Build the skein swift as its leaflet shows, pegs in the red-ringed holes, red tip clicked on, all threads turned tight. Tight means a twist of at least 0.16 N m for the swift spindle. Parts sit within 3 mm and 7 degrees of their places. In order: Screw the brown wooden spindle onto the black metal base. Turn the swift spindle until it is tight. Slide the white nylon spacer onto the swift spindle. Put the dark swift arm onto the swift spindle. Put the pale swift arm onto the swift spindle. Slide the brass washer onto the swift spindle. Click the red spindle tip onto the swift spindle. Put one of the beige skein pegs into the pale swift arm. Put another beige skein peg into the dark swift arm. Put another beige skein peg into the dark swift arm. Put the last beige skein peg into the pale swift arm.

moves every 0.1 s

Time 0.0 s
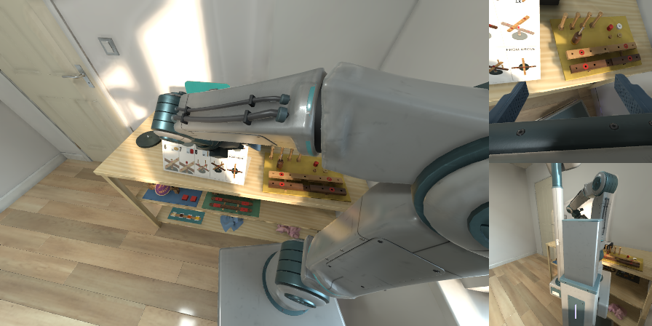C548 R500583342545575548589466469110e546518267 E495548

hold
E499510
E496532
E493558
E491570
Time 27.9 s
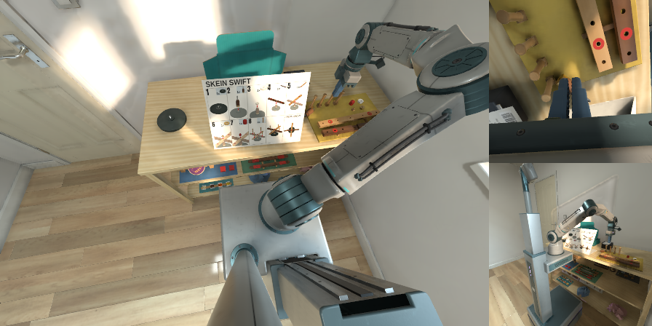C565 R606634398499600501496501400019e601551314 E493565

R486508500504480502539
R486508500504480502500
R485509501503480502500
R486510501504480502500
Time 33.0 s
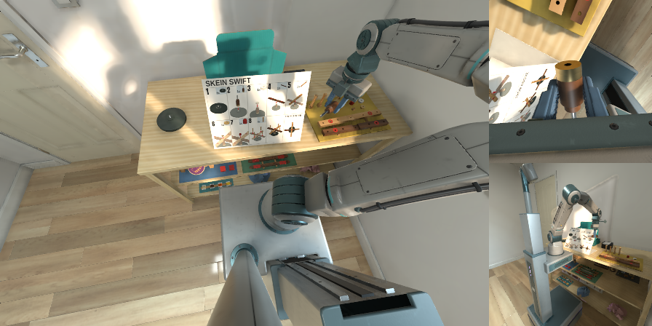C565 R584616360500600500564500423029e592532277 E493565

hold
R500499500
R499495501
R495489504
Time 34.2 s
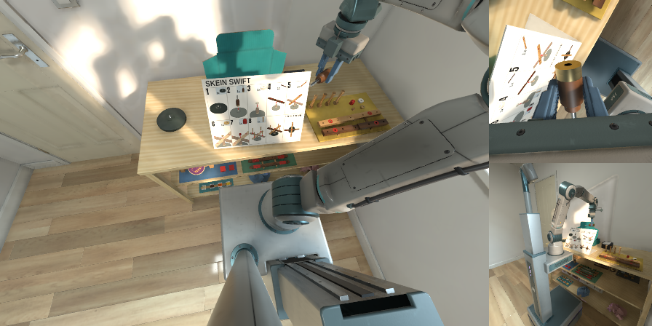C565 R567590369500600500563500423029e577523282 E493565

R466471507500499500500e461485504
R465474506e458485503
R466477504500498500500e455486503
R468481503e452488502
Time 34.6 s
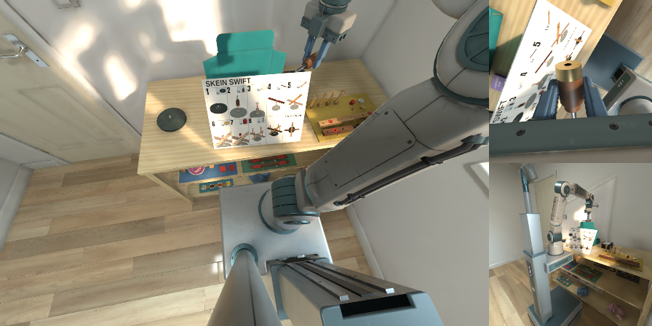C565 R552579371500600500565500424029e560517284 E493565

R471485502e450491501
R478488501500499500500e448493499
R485491500e446496500
R488495501500499500500e452499503
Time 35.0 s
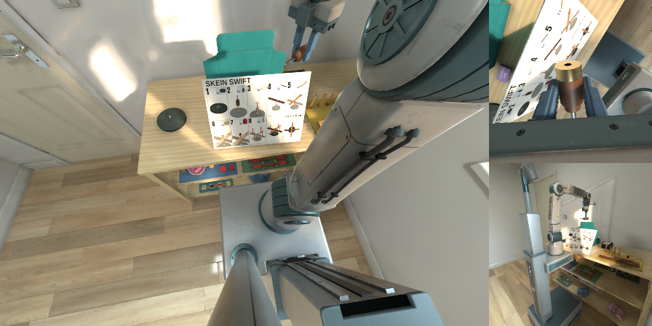C565 R544574372500600500566500425029e539514284 E493565

R482495502500499500500e477500502
R476494503500498500500e498500501
R469490501e505500499
R463490500500498500500
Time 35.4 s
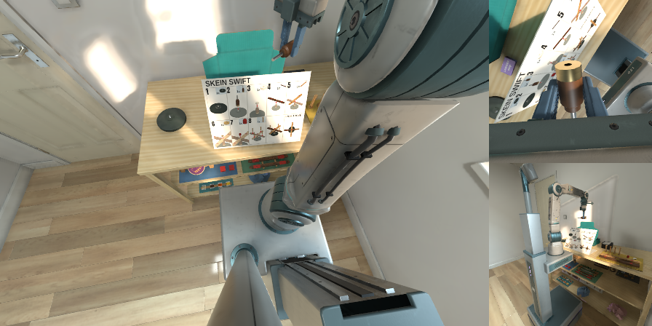C565 R535572373500600500567500426029e534514285 E493565

R455491500500497500500e494500502
R450493499500496500500e493500503
R447495497500496501500e493500503
R443499495500495501500e488501504
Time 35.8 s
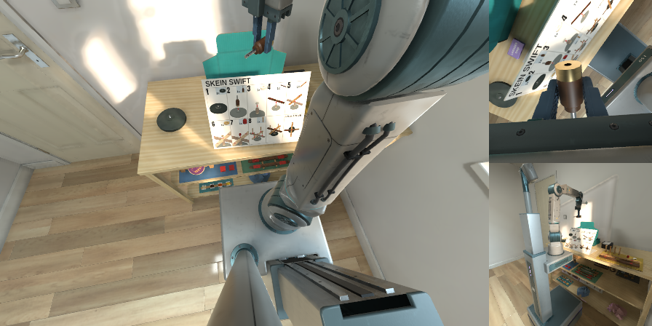C565 R513570372500600500571500430029e531514286 E493565

R441503495500495500500e487502506
R440507493500495500500e486503507
R441510491500495500500e487503507
R441513489500495501500e486502507
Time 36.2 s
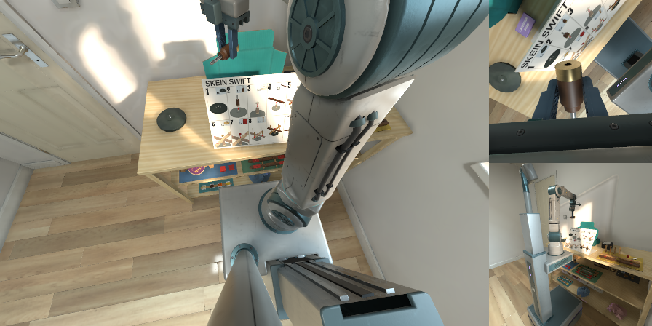C565 R489573370501600500576499435029e526515288 E493565

R443516488500495501500e486503508
R446518486500495500500e486503509
R448519484501495500500e487504509
R451519483501496500500e487504509
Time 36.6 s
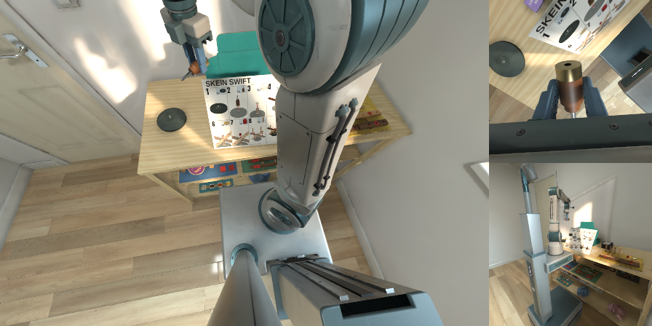C565 R467581364501600500580500440029e520516292 E493565

R454520482500496501500e487505509
R458520482500496501500e487504509
R462519482500496501500e488504509
R466517481500497500500e489504508
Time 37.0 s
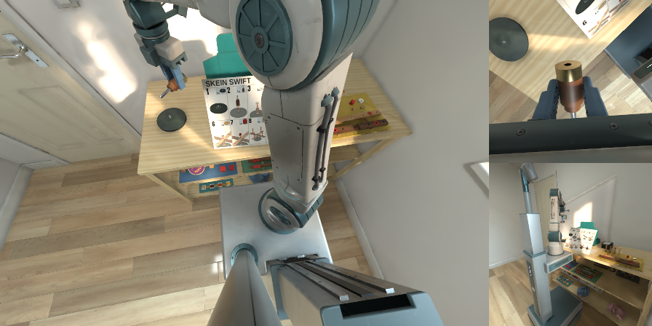C565 R451589357500600500583500445029e515518296 E493565

R470515482500498500500e490505508
R473513484500498500500e491504507
R478511485500498501500e493504506
R482508487500498500500e494503504
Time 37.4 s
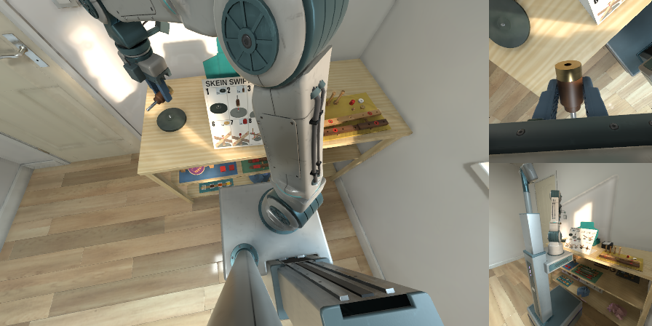C565 R441594351500600500585500447029e511519299 E493565

R487507490e495502504
R491504494
R496502497
hold
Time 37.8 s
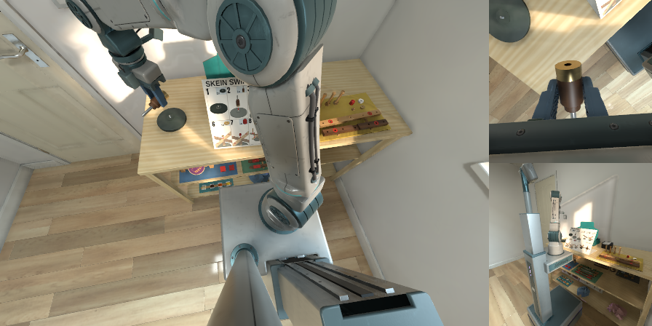C565 R437596348500600500585500448029e509520300 E493565

hold
hold
R491514498500497500500
R480528496500495500500
R471542495500494500500
